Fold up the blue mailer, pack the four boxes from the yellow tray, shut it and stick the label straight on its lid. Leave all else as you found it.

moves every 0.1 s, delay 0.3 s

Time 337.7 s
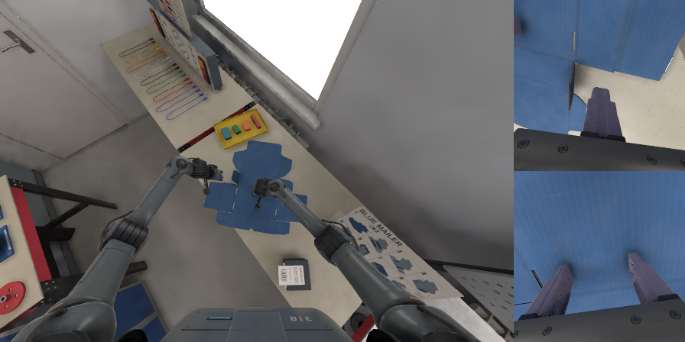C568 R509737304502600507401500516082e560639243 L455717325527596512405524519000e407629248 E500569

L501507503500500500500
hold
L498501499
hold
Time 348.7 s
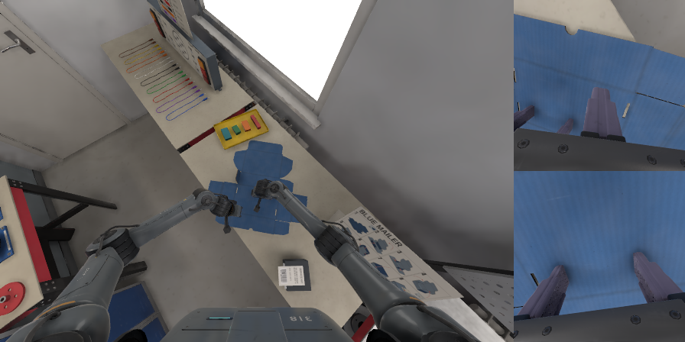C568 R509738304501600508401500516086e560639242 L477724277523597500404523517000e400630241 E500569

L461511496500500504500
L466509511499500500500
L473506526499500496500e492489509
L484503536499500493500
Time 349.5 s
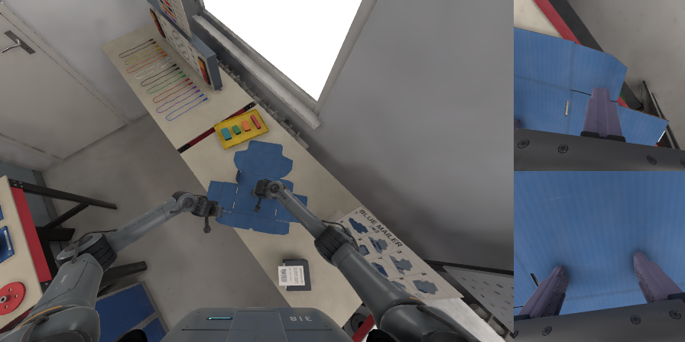C568 R509738304501600508401500516086e560639242 L453730282520598500403520517000e389624237 E500569

L539500506
L537502492
L530504483
L522505478
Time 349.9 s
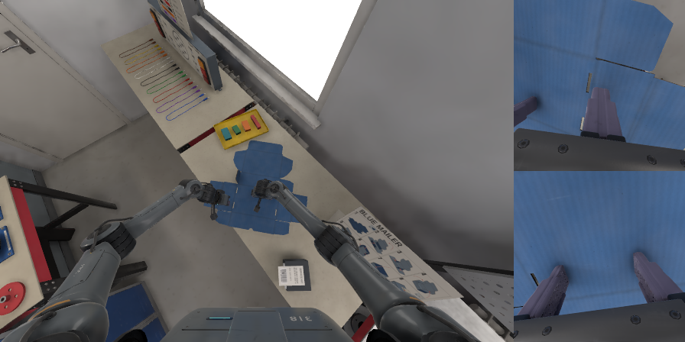C568 R509738304501600508401500516086e560639242 L465731293528596499405528517000e399627245 E500569

L516504478e502505495
L508503485
hold
hold
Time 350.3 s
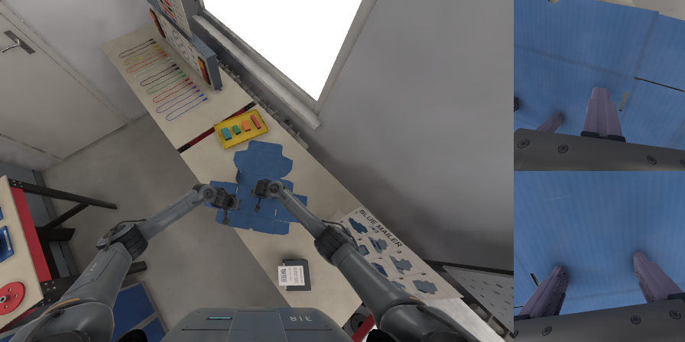C568 R509738304501600508401500516086e560639242 L477732287528596499405527517000e405631245 E500569

hold
L499501498499500500500
hold
L502497491500500502500
L505491478501501507500
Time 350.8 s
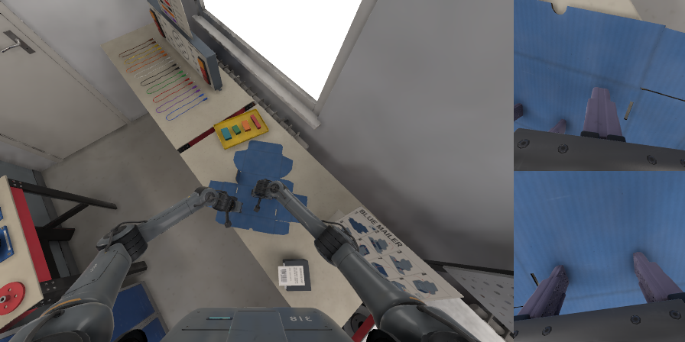C568 R509738304501600508401500516086e560639242 L478732285528596499405527517000e405631244 E500569

L506491467501501509500
L507495461501501508500
L506499459501501506500
L506501457501500504500
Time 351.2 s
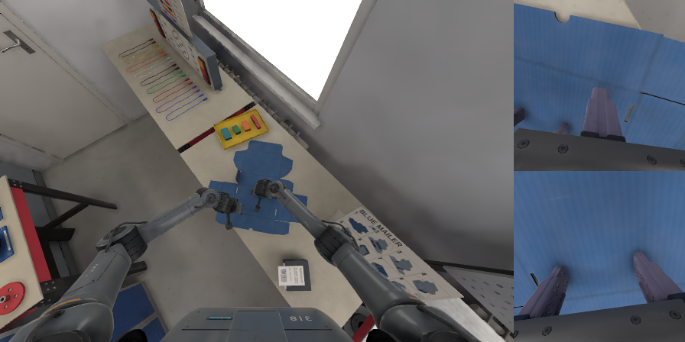C568 R509738304501600508401500516086e560639242 L479730281523597499404523517000e405632243 E500569

L506505459500500504500e501506487
L510511463500500506500e511508492
L510511475500500505500
L505506487
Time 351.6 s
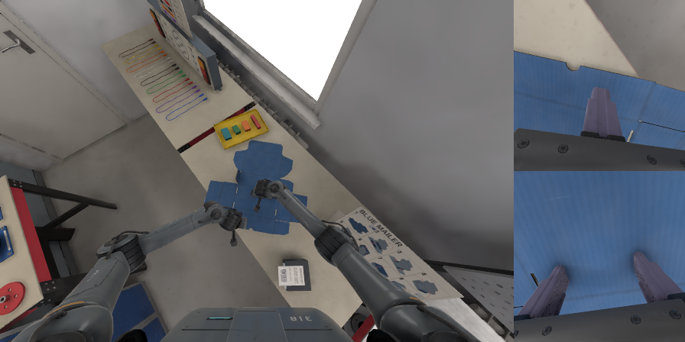C568 R509738304501600508401500516086e560639242 L482729264514599501403513518000e404634237 E500569

hold
hold
hold
hold
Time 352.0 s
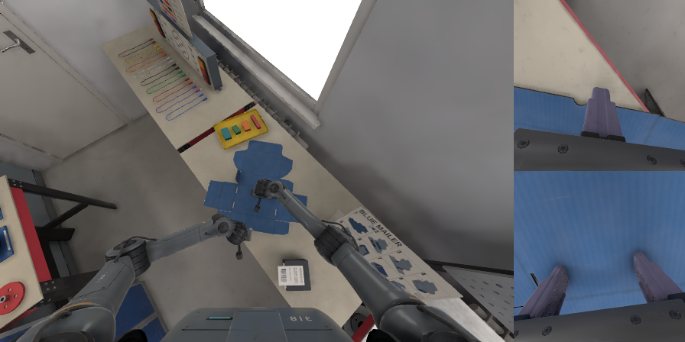C568 R509738304501600508401500516086e560639242 L485733254508600501402507519000e408637234 E500569

L500500497
L500501496
L499501496
hold
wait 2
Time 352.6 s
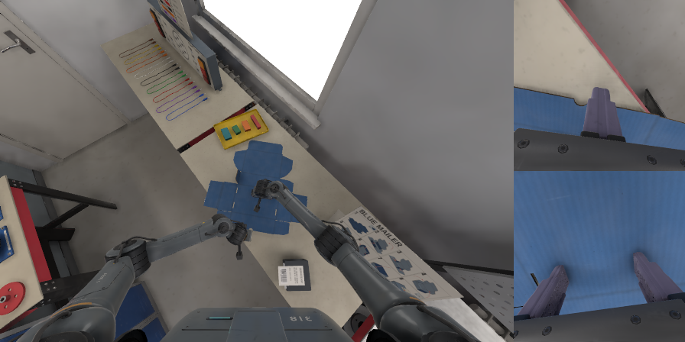C568 R509738304501600508401500516086e560639242 L485733253508600501402507519000e408637234 E500569

R502512492 L500508500500500502500
R502513492 L500515502500500504500
R502514492 L500514502500500504500
R502515492 L500510501500500504500
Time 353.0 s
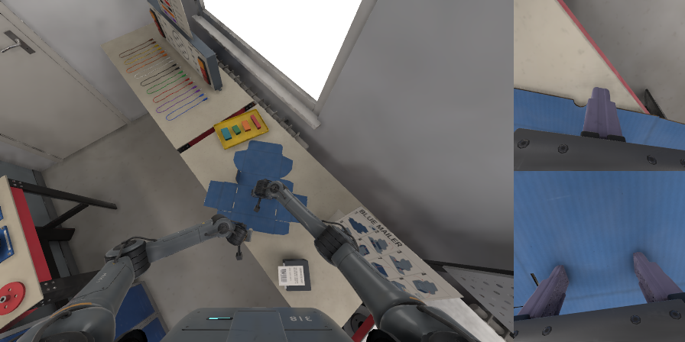C568 R509738304501600508401500516086e560639242 L485733253507600501402507519000e407637234 E500569

L499506499
hold
hold
hold
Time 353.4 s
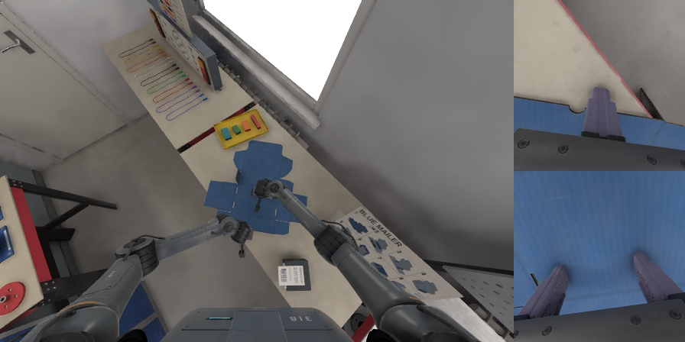C568 R509738304501600507401500516086e560639243 L486739255502600501402501519000e413639235 E500569

L499501500
L500501503
L500501506
L501501508
L501501508
L501501509501499500500
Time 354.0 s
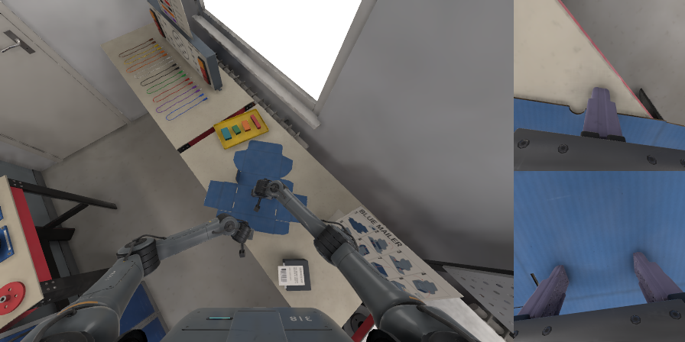C568 R509738304501600507401500516086e560639243 L486739255501600501402501519000e414639235 E500569

hold
hold
L502499509508500498500
L502497510515500496500
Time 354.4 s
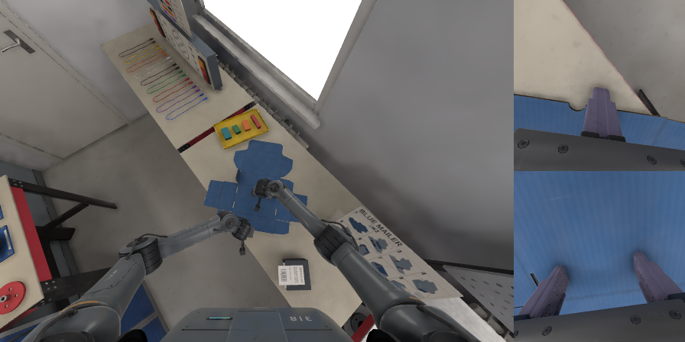C568 R509738304501600507401500516086e560639243 L486739256501600500402501519000e415639236 E500569

L502494510517499494500
L502491510516499493500e480486512
L502488511513500494500e484486514
L502486511511501494500
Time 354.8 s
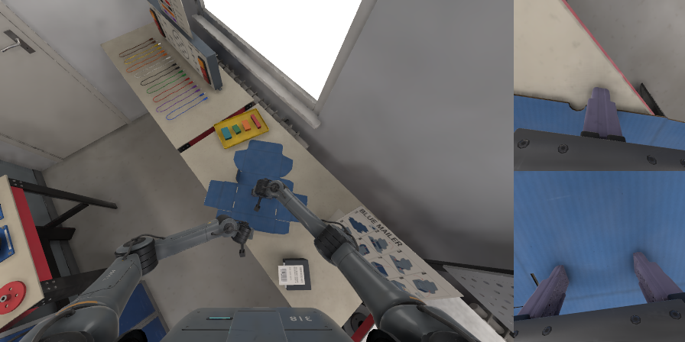C568 R509738304501600508401500516086e560639243 L486738256503600509402501520000e411638236 E500569

L503486512510500494500
L502486512508500494500
L502490510505500496500
hold
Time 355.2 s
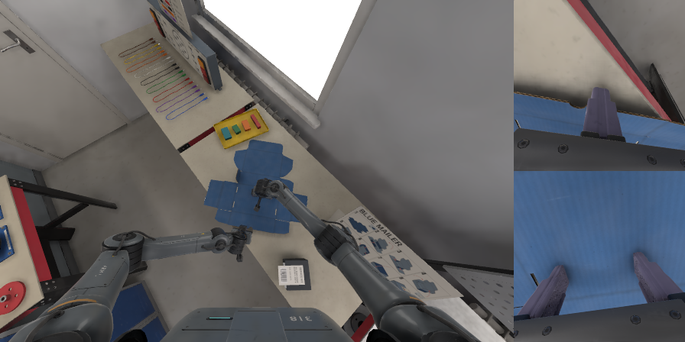C568 R509738304501600508401500517086e560639243 L486735257512596526402506521000e404633240 E500569

hold
L496506497496500501500
L490513490490500502500
L484517489486499504500
